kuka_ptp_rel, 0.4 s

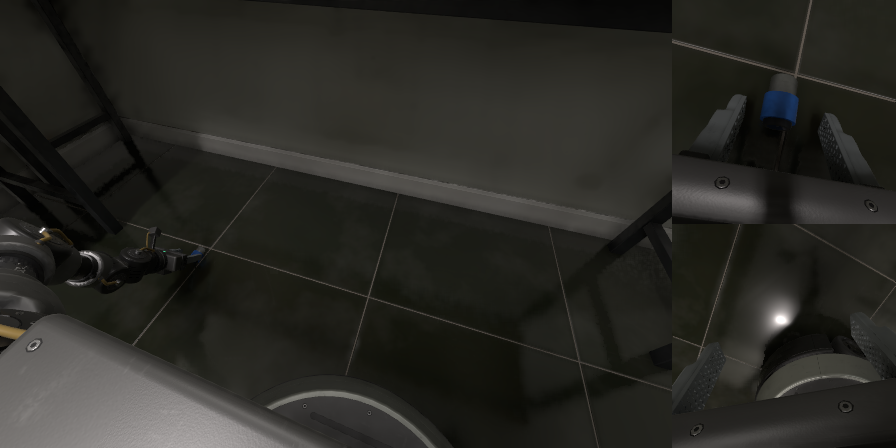R joints 159 52 -137 121 -83 38 -166, 390 -410 571, 0 0 -100, -77 -64 0, 110. L joints 42 64 -118 53 27 4 -71, 469 686 60, 70 5 -71, 6 -100 0, 64. Torso joints 134. Base. Head 20 48. Camera 124 27 829, 63 23 -74, 34 -94 0

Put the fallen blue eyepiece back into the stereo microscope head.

L: PTP_REL {A1 -4.40, A2 -6.00, A3 2.67, A4 -11.56, A5 0.68, A6 3.94, A7 3.65}
